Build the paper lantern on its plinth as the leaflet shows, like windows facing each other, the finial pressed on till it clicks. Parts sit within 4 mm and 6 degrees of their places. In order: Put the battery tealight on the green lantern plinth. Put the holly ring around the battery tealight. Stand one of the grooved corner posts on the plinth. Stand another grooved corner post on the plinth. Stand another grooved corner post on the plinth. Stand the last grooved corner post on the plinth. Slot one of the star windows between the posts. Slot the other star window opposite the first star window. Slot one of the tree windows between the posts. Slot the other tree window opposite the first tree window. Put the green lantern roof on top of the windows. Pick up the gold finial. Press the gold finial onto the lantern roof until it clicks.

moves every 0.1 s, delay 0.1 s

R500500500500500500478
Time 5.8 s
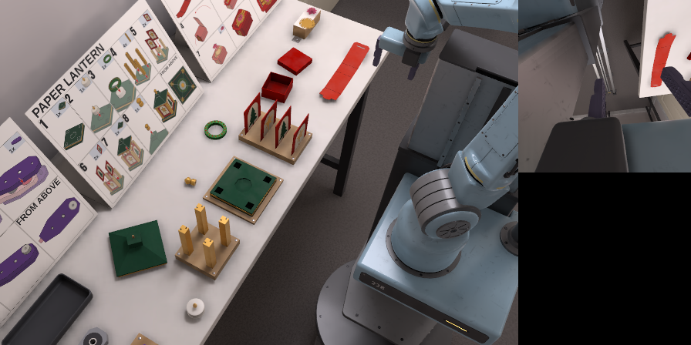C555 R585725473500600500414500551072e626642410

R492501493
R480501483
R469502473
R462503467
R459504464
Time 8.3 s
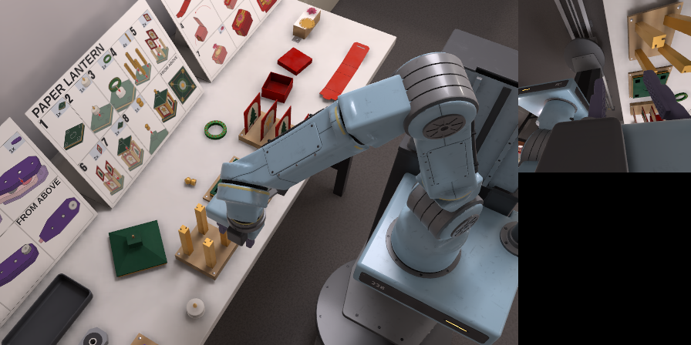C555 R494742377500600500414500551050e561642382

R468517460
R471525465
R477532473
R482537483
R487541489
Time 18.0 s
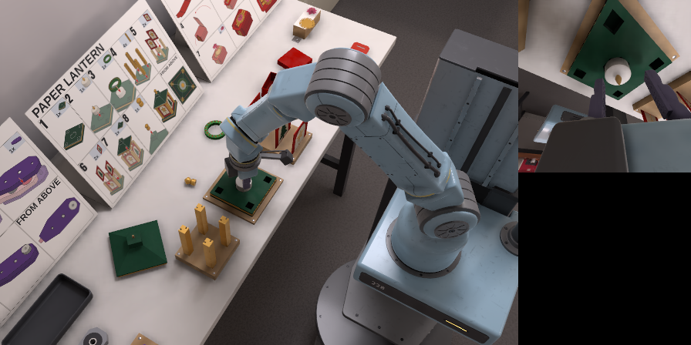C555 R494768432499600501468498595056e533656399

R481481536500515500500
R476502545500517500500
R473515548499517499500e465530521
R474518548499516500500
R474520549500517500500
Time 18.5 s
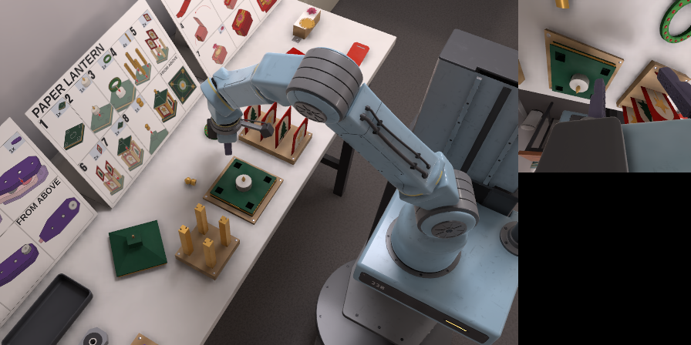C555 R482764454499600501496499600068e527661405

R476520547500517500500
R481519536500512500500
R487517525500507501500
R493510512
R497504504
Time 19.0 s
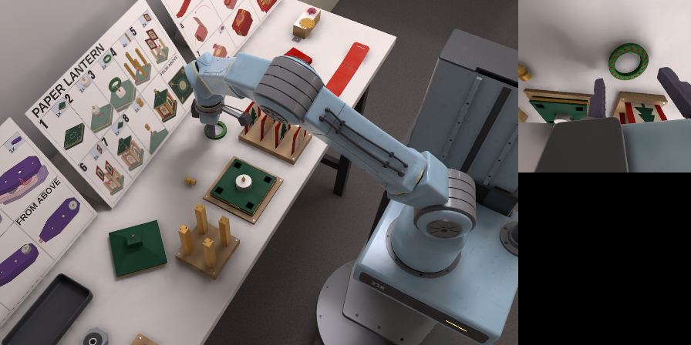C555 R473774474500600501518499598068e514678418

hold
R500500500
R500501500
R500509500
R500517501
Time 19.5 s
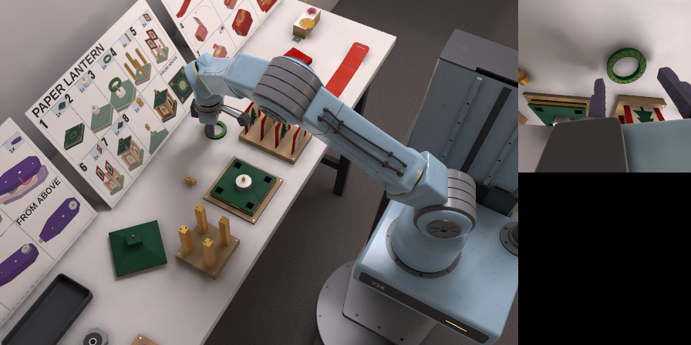C555 R472775474499600501517499598068e513679419

R501518502
R501513503501501500500
R500506502
R500502500500500500500
hold
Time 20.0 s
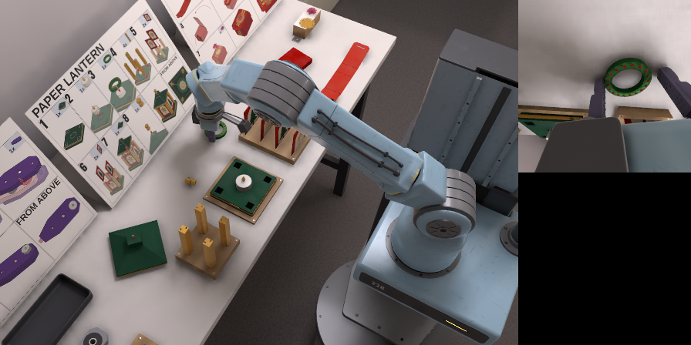C555 R472781475499600502518498598068e511683420

R500500500500500500481
hold
hold
hold
hold
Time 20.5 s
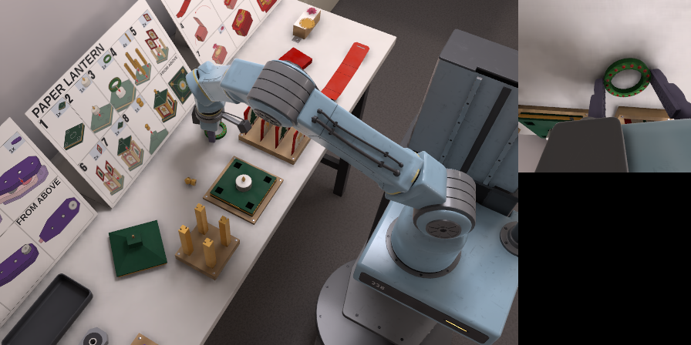C555 R472782475499600502518498598057e511683421

hold
R502494496500500500490
R505482488
R510474476
R515473465
R518475458
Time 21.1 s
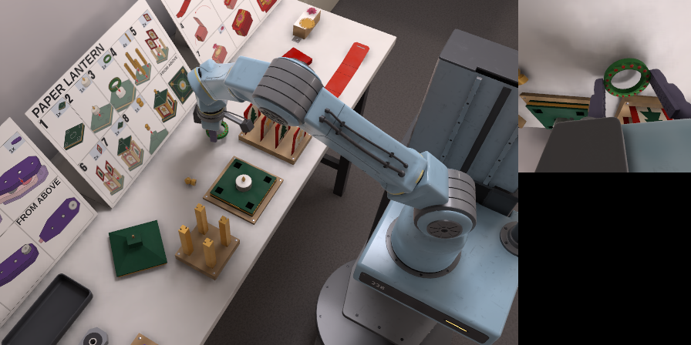C555 R474776471499600502518498598057e515676416

R520476455e522471464
R520476454
R519476454
R519481455
R519489455
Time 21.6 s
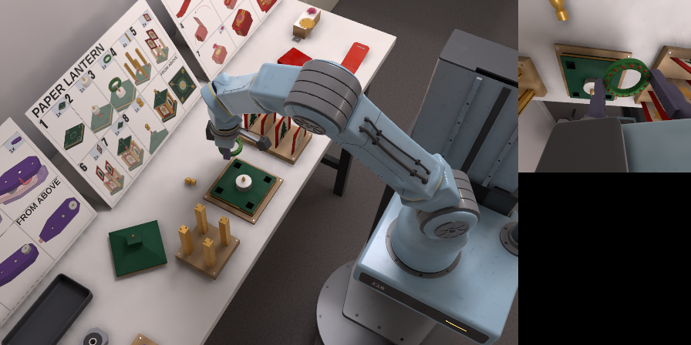C555 R484762445498600502519499598057e528660398

R516503462
R510520477
R504528490
R501525497
R501516499500500500500
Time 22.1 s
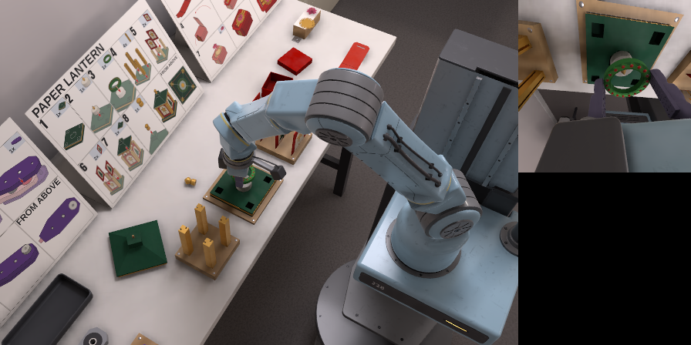C555 R491766429499600501519499598057e532657390

R500507500
hold
hold
R500504501
R500509502
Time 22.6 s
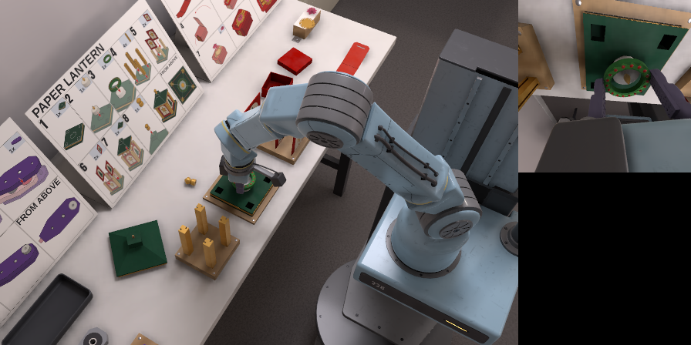C555 R491771429499600501518499598057e530659390

R499514501
R499515500
R500510500
hold
hold
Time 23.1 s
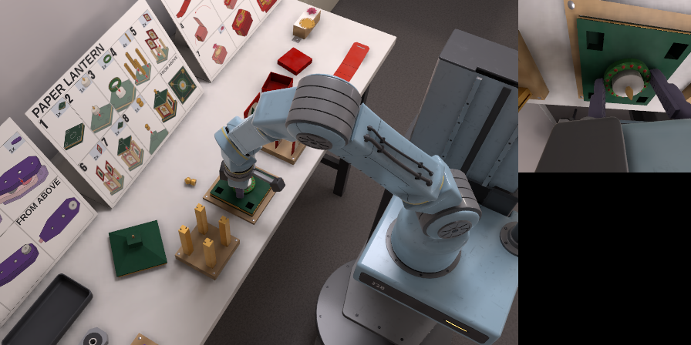C555 R491776430499600501519499598057e526662392

R500501500500500500511
hold
hold
hold
R500498499
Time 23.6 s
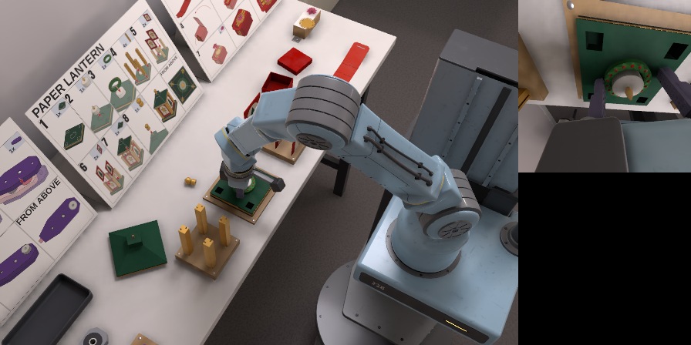C555 R491777430499600502519499598068e526662392

R500489498
R499477497
R496464494500502500500
R492457490500504500460
R486458483500507500460
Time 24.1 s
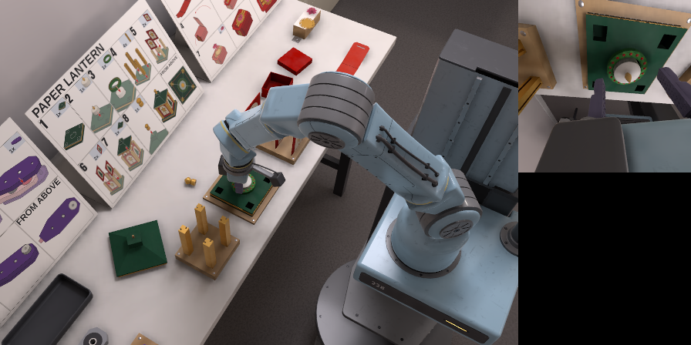C555 R490767428499600501520499598068e532657389

R480464476500510499460e512495477
R474471469500511499468e505501474
R471477465500511500500e500505476
R470484465499512500500e495509477
R472490466499512499500
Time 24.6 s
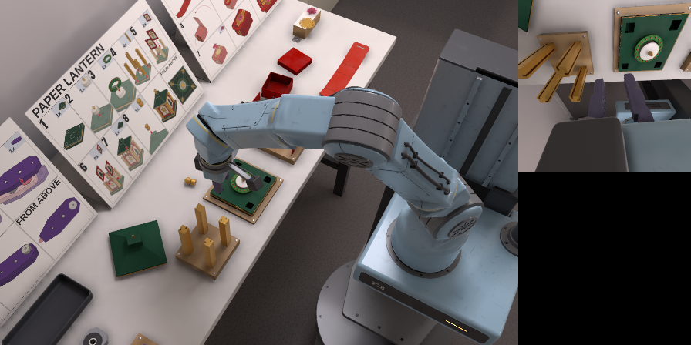C555 R479749415499600501537499593026e538655377

R480502475500509500500
R488512486500505500500
R495510494
hold
R501500500
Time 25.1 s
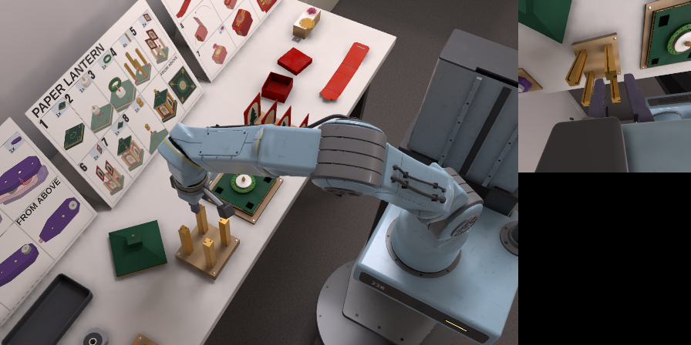C555 R469749403499600501549499587026e533660369

hold
R499503500
R500512501
R500521502
R500520502
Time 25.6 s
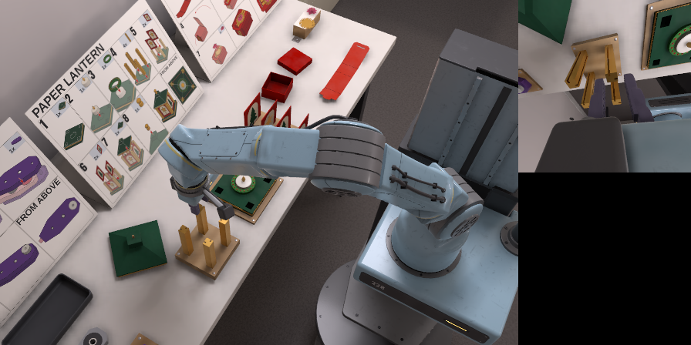C555 R469751403499600501549500587026e532661369

R501514503500500501483
R501507502
hold
hold
hold
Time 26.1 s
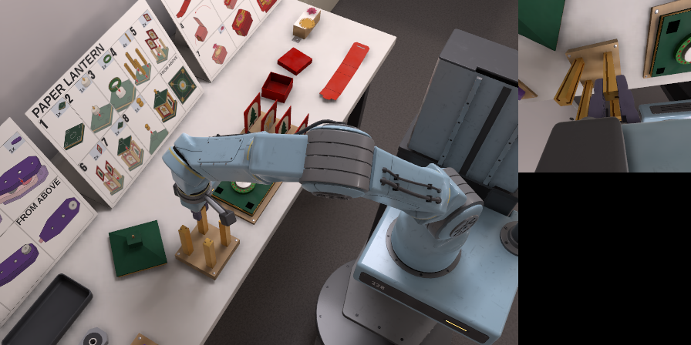C555 R469758404498600501549500587016e529663370

hold
R500498500
R501488500
R504478502500498500500
R515480508500488500500
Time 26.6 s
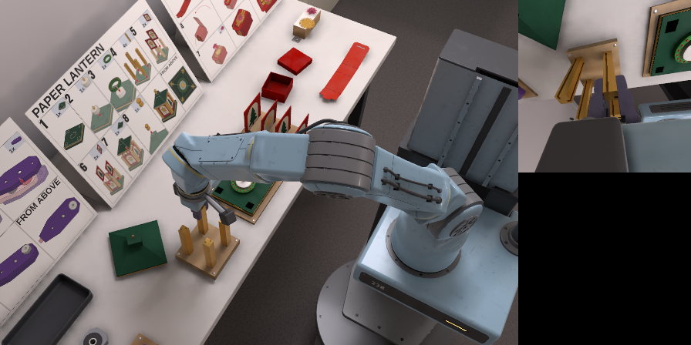C555 R469756404498600501549500587015e531662370

R526487514500476499500
R535493518500467499500
R539495520500462500500
R540496525500459500500
R538497530500459500500
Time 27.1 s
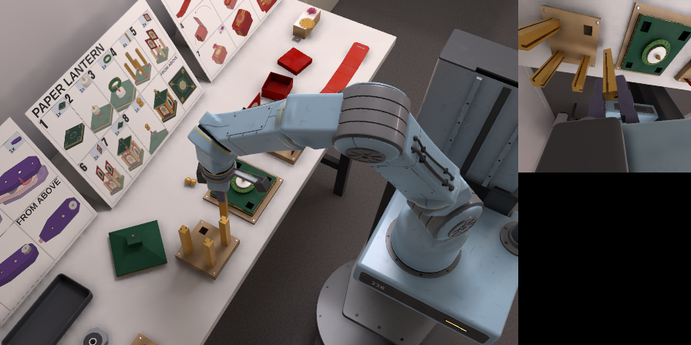C555 R484749412499600501504499600015e543651381

R534497533500459500500
R531497536500459500500
R526498537500459500500
R522499535501461500500
R518502529501470500500
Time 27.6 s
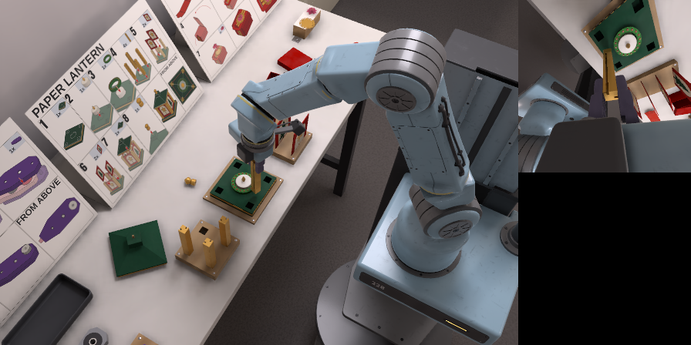C555 R502748430499600500433499574015e554643397

R513506521500482500500
R507510512500492500500
R503511505
R501507501
R500502500500500500500
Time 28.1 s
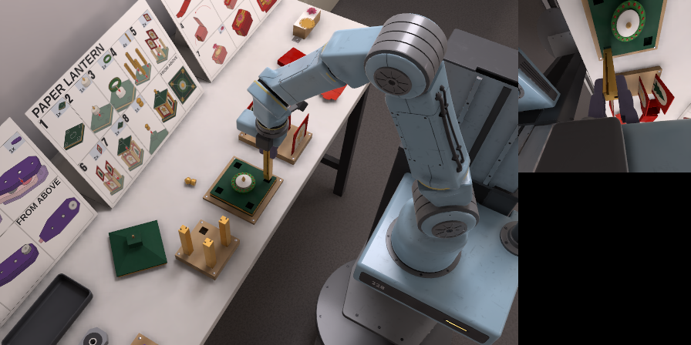C555 R509752439500600501413499550015e554644403

hold
hold
R499502499
R499505499
R500507499
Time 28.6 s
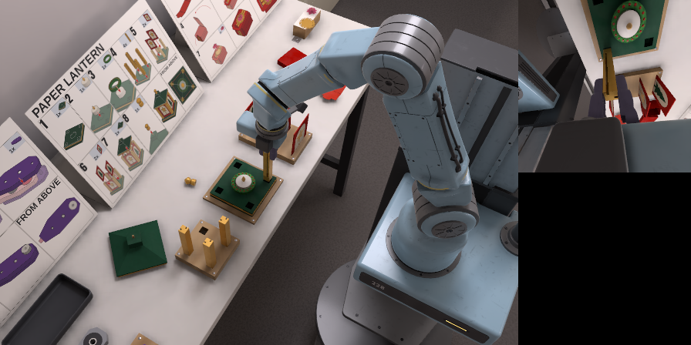C555 R509753439499600501413499550015e554644403

R500509500
R500511500
R500513500
R500509500
R500503500500499501500
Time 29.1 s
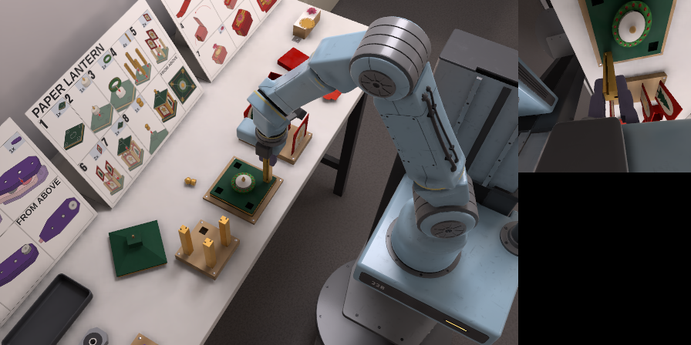C555 R509759439500600501413499550015e550646404

hold
R500501500500500500500
hold
R500501500500500500510
hold
hold
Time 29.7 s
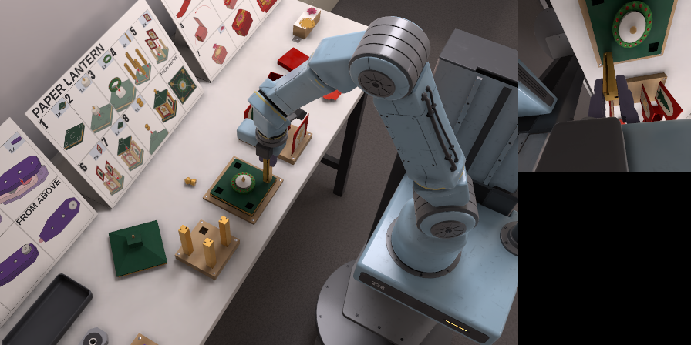C555 R509759439499600501413499549019e550646404

hold
R500498500
R501487500
R500476497
R494473484
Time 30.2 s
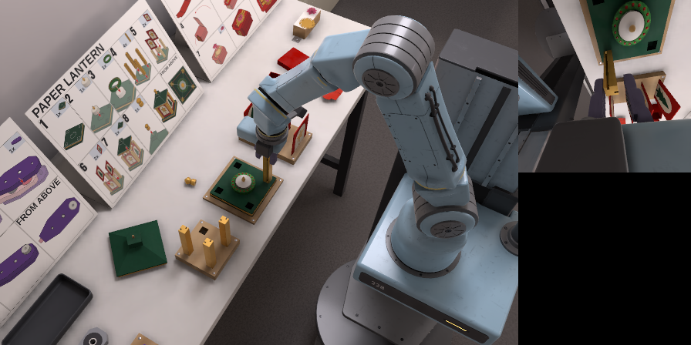C555 R509755439499600501413499549025e551645404

R485476471
R479486460e504499480
R476495455
R475500453
R475500454
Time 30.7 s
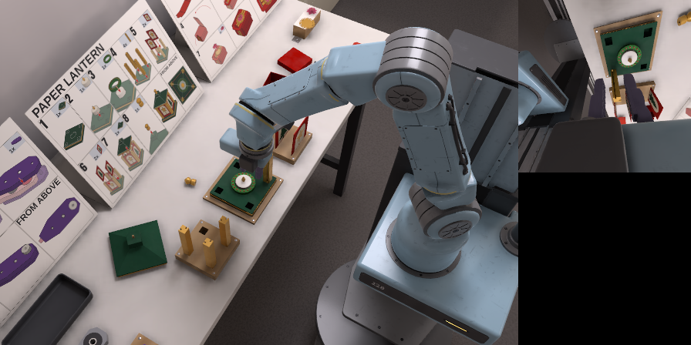C555 R499747420499600501413499549025e556643395

R475502454
R476503456
R482506465
R488508476
R493506488
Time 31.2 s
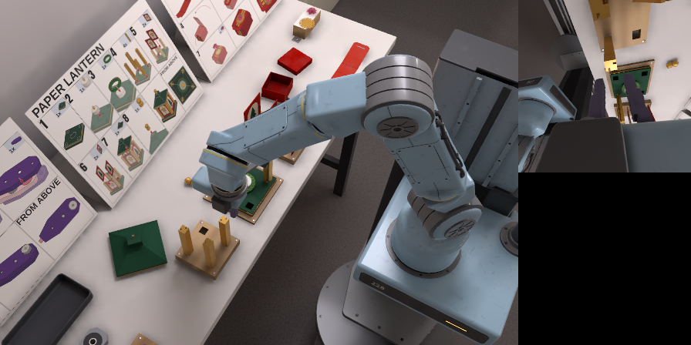C555 R487749399499600501413499549025e550646386

hold
hold
hold
R500512501
R499523501500501500500
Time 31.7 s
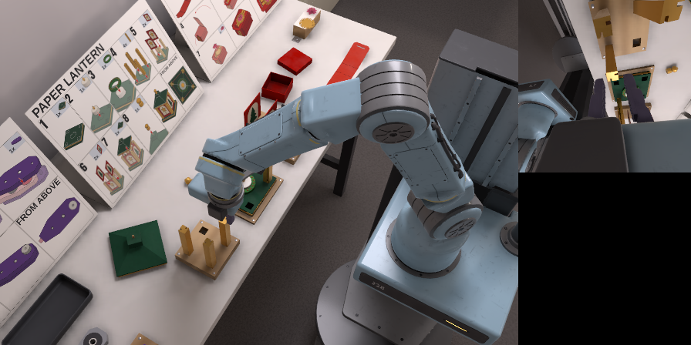C555 R485750397499600501413498549025e548648384

R497522502
R497514502
R499507501
hold
hold
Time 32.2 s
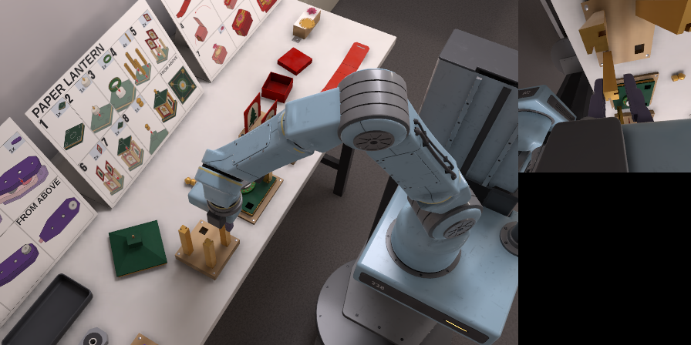C555 R484759397499600501413499550025e542651384

R500500500500500500483
hold
hold
hold
hold
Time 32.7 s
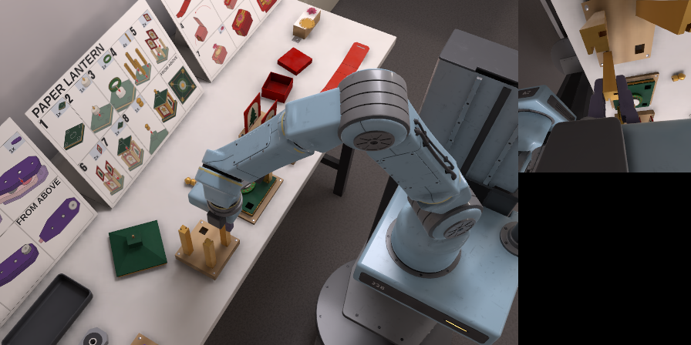C555 R484759397499600501413499550015e542651384

hold
R500497500
R500487501
R502477503
R508475515
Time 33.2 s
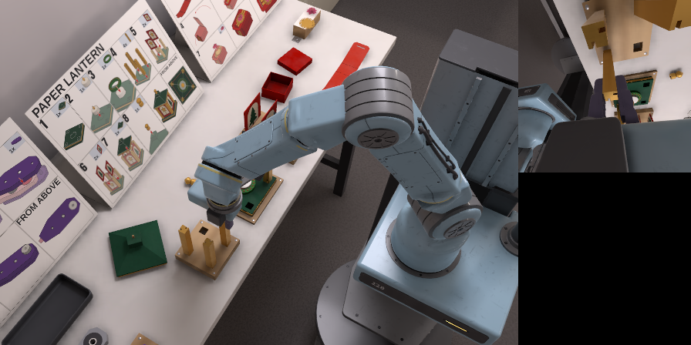C555 R485755398499600501413498550015e543650384

R515479530
R521488540
R522497541500499500500
R519504536
R515507529
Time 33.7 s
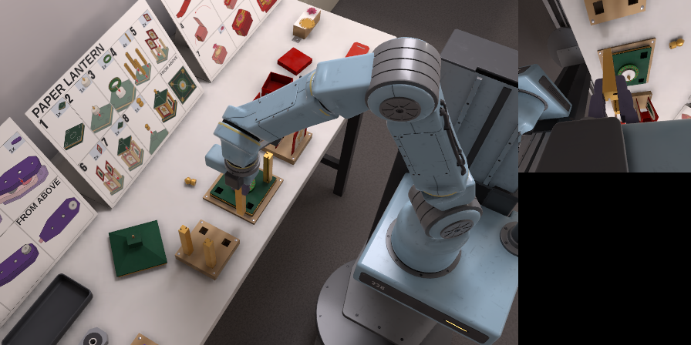C555 R494748415499600501413498549015e553645392

R509510517
R504511506
R501508501
hold
hold
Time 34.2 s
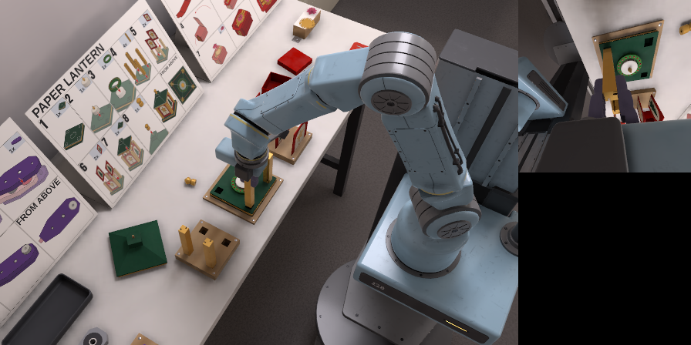C555 R498752421499600501413499549015e551645395

hold
R499502499
R499504499500501500500
R500507499
R501509500
R500512500
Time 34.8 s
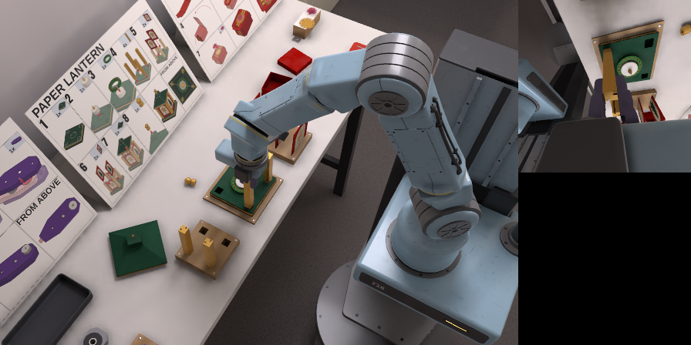C555 R498754421499600501413499550015e550646395

R500513500
R500509500
hold
hold
R500501500500500500510
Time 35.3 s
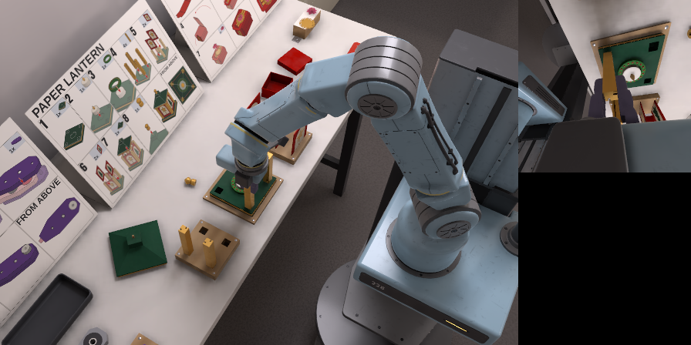C555 R498759421499600501413499550015e547647396

Re498501496
hold
hold
R501493500
R502482499
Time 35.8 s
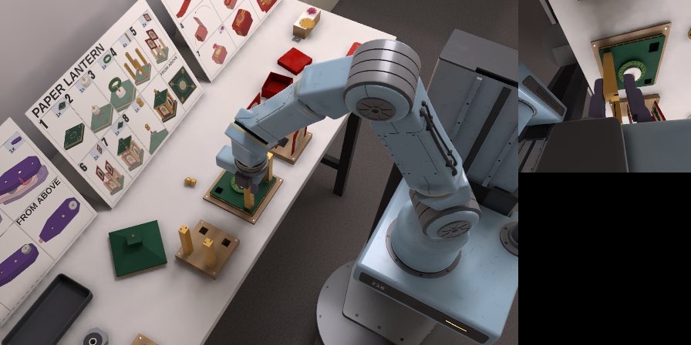C555 R498759421499600501413499550025e546648395

R496475494
R485473485
R474479476
R467489470
R464497468
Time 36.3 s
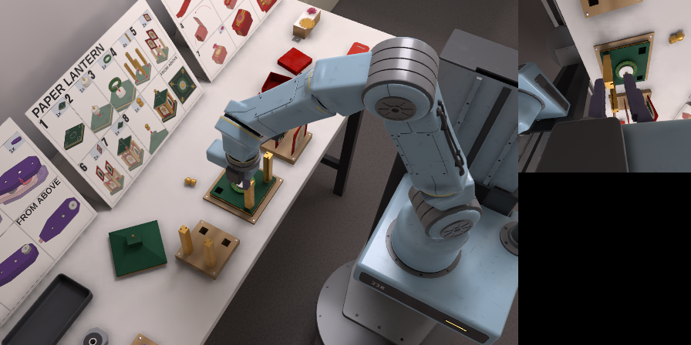C555 R492747415499600501413498550025e551645392

R463501467
R463502466
R464503468
R469504472499499500500
R477507479
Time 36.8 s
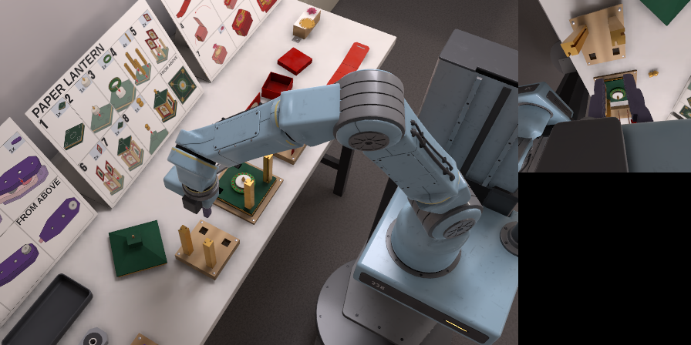C555 R472747398499600501413498550025e539653383

R486507488
R495504495
hold
hold
hold
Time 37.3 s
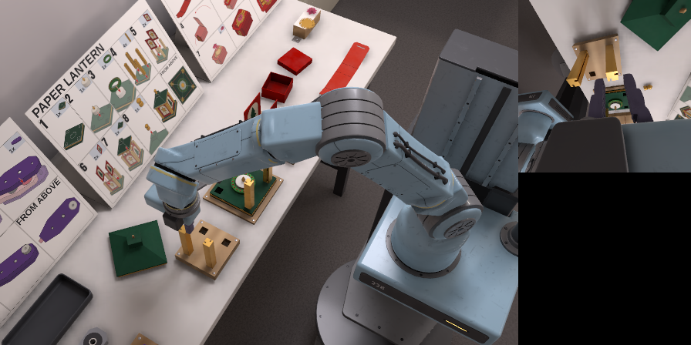C555 R465749391499600501413499549025e534657380

R499512500
R499523501
R498523501
R498514502500500500483
R498507501
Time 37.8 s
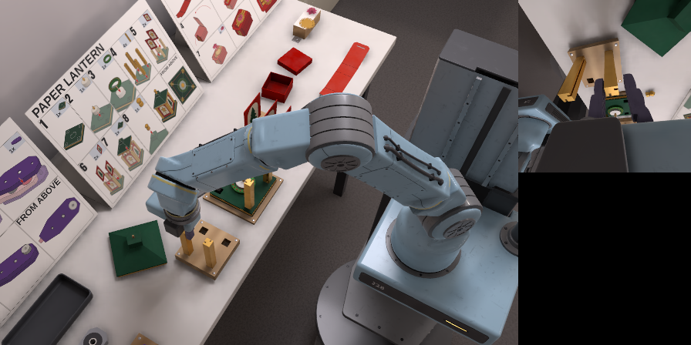C555 R464757392499600501413499549025e531659380

hold
R500500500
hold
hold
R500497500
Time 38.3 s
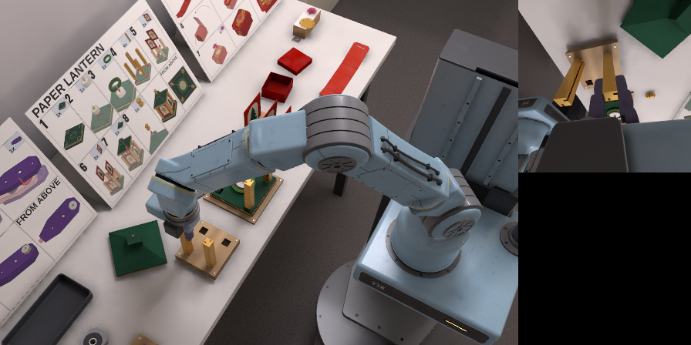C555 R464758392499600501413499549015e530660380

R501487501
R502478505500502500500
R505480514501512500500
R507488523501523500500e507494499
R509494527500533500500e504497499
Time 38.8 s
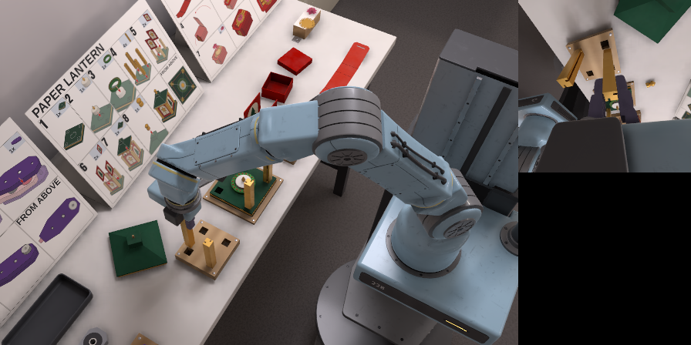C555 R465751396499600501420498560015e533657381

R509496530500539500500e502499500
R510497532500541500500e501500501
R511498534500541500500e499500501
R511498535500541500500
R511498534500541499500
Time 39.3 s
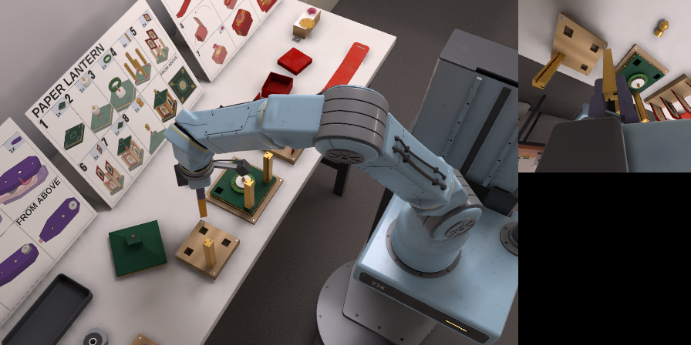C555 R471749413498600501481499598015e535656381

R510499531500541499500
R508500527500539500500
R507502524500530500500
R506504521500518500500
R504508513500508500500
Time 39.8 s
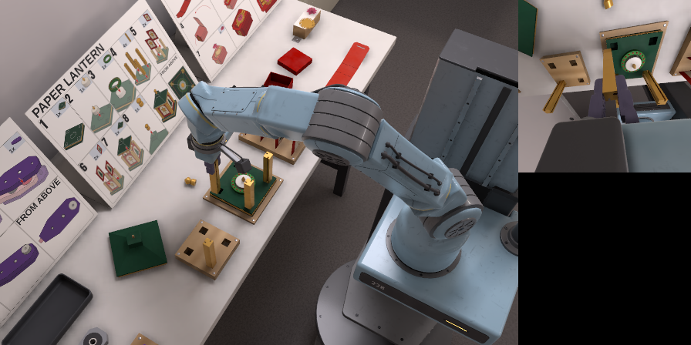C555 R476749429499600501546500589015e532658382

R502510505
R500507501
R500502501
hold
hold
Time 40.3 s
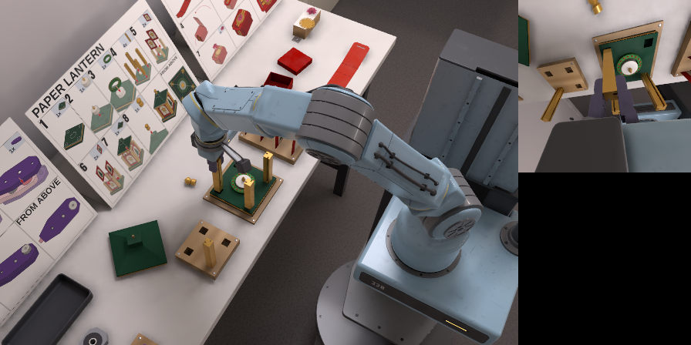C555 R477752431499600501550500587015e530660383

R500502500
R499505500
R499507500
R500509499
R500512499
R500517499
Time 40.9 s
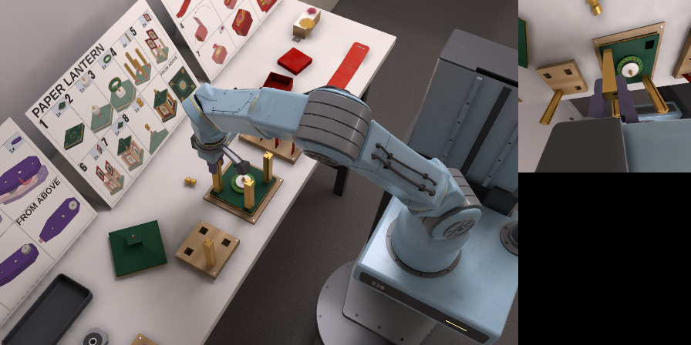C555 R477754431498600501550500587015e529660384

R500518499500500499500
hold
hold
hold
hold
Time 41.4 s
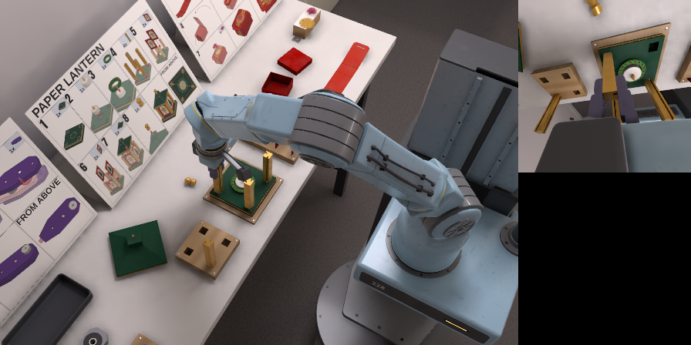C555 R477758431499600502550499587015e527662383

hold
R500501501500500500510
hold
hold
hold
